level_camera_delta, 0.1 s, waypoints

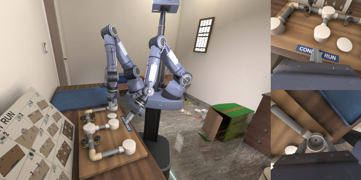R -144 440 779, 0 100 0, 31 0 95, 59. L -36 442 609, -56 73 -39, -58 -1 82, 0. Base. Camera 478, 1 36 93, 100 -4 0

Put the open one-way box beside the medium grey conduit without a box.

R503500511500500500490 L507516504503500495500 B500500500
